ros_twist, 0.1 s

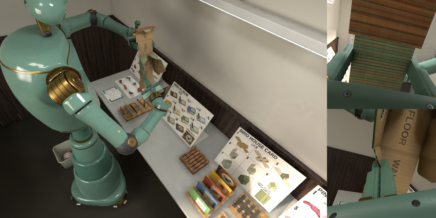R 413 -63 1295, -2 97 26, 87 -11 48, 1. L 440 -10 1463, 0 -98 18, -100 -1 -3, 81. Base. Camera 59 -878 1981, 36 59 -72, 89 -46 6

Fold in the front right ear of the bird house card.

right_twist: {linear: {x: 0.048, y: 0.002, z: 0.033}, angular: {x: -0.18, y: -1.60, z: 0.21}}
right_gripper: {position: 0.000}
left_twist: {linear: {x: 0.000, y: 0.000, z: 0.000}, angular: {x: 0.00, y: 0.00, z: 0.00}}
left_gripper: {position: 0.071}
cmd_vel: {linear: {x: 0.000, y: 0.000}, angular: {z: 0.00}}
